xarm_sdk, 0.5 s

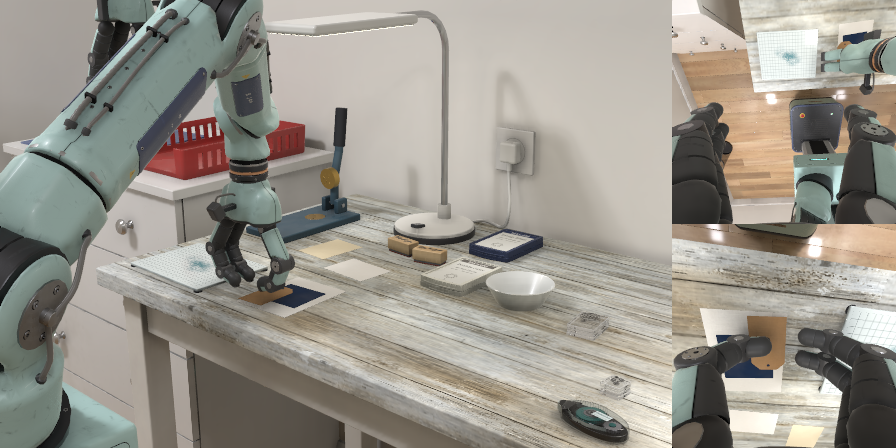R 618 85 17, 0 2 -100, -5 100 2, 29, tips 0 -26 159, 15 25 160, -15 25 160. L 551 280 312, 0 0 -100, 0 -100 0, 152, tips 0 92 177, 15 -91 178, -15 -91 178. Camera -270 -1012 538, 67 68 -29, 71 -71 -3
right.set_servo_cartesian([618.1, 85.4, 17.1, 178.6, 0.0, -176.8])
right.set_gripper_position(162)
right.move_thumb(0.0, -26.2, 158.7)
right.move_index(15.2, 25.5, 160.1)
right.move_middle(-15.2, 25.2, 160.2)
left.set_servo_cartesian([550.9, 279.6, 311.8, 180.0, 0.0, 0.0])
left.set_gripper_position(850)
left.move_thumb(0.0, 92.0, 176.6)
left.move_index(15.2, -90.6, 178.0)
left.move_middle(-15.2, -90.6, 178.0)

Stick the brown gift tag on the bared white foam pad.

right.set_servo_cartesian([620.2, 89.0, 11.0, 178.2, 0.2, -176.9])
right.set_gripper_position(161)
right.move_thumb(0.0, -26.3, 158.6)
right.move_index(15.2, 24.5, 160.1)
right.move_middle(-15.2, 24.6, 160.2)
left.set_servo_cartesian([550.7, 279.6, 311.9, 180.0, 0.0, 0.0])
